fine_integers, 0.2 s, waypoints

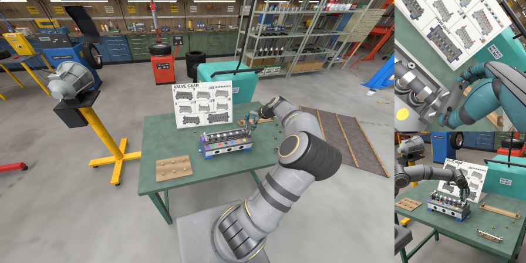R 493 -292 161, 0 1 -100, 100 -1 0, 59, tips 12 3 105, 20 74 105, 5 74 105. Base. Camera 19 138 652, 70 -18 -70, -24 -97 0
49283,-29170,16117,-22336,-22057,-92,5862,1243,299,10473,1998,7428,10550,497,7412,10546,0,0,0

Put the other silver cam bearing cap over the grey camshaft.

49246,-29184,15645,-22352,-22074,-36,4413,1354,2472,10370,1885,6386,10540,530,6275,10426,0,4,0
